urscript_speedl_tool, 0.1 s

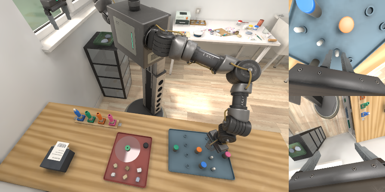R -466 295 784, -6 100 7, -23 5 -97, 110. L 390 813 255, 0 100 0, -27 0 96, 28. Base. Camera 1646, -1 78 63, 100 2 0

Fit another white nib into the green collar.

speedl(in_tool([0.000, 0.000, 0.000, 0.00, 0.00, 0.00]), a=5) # right
rq_move(0) # right
speedl(in_tool([0.000, 0.000, 0.000, 0.00, 0.00, 0.00]), a=5) # left
rq_move(190) # left
set_base([0.000, 0.000, 0.00])
